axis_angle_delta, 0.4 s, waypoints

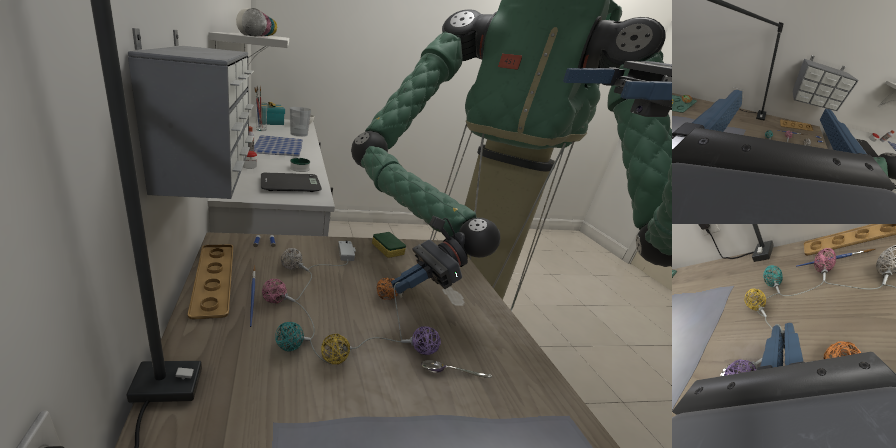R 855 52 98, 76 -45 -47, -52 -85 -3, 5. L 803 266 540, 70 -71 -7, -71 -70 5, 110. Camera 1479 322 557, -72 -53 -44, -62 78 10

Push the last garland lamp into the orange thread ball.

right position: -1.1 2.6 0.2; rotation: -0.57 -0.81 0.14 16.8; gripper: 0.0
left position: 0.0 0.0 0.0; rotation: 0.72 -0.69 0.02 0.1
